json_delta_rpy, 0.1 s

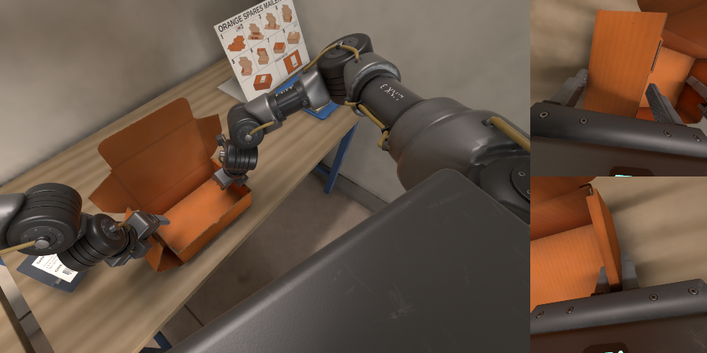R 548 -178 24, 36 8 -93, 22 -97 0, 9. L 464 72 83, 33 -25 -91, 23 -91 33, 87. Base. Camera 109 -37 686, 49 -30 -82, -53 -85 0

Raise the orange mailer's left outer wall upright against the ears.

{"right": {"grip": 0.06}, "left": {"position": {"x": 3.1, "y": -9.5, "z": 4.2}}}
